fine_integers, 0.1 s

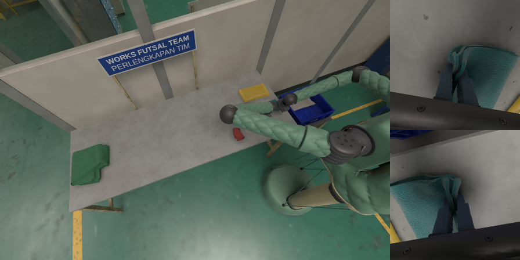R 621 22 822, 24 0 -97, -97 -2 -24, 9. L 616 190 822, 24 0 -97, 97 2 24, 10. Base. Camera 0 905 2160, 46 -7 -88, -33 -94 -9
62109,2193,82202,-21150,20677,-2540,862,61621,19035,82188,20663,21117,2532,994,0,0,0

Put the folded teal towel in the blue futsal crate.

62894,2080,84343,-21334,20859,-2210,435,62310,19083,84415,20820,21447,2247,520,-2,1,4
